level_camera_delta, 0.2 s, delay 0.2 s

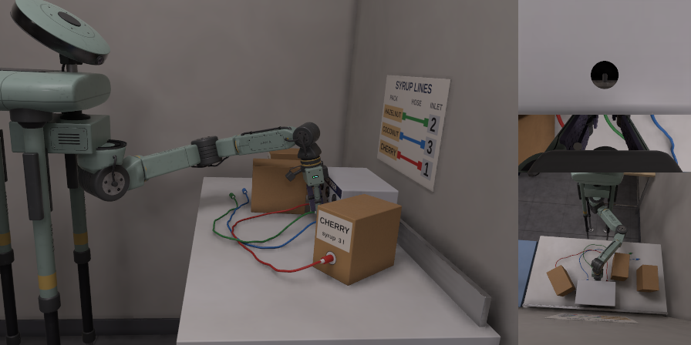R 211 437 1264, 23 97 2, 8 0 -100, 17. Base. Camera 500, 1 25 97, 100 -5 0

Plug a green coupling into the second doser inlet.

R499499500500500500513 B500500500
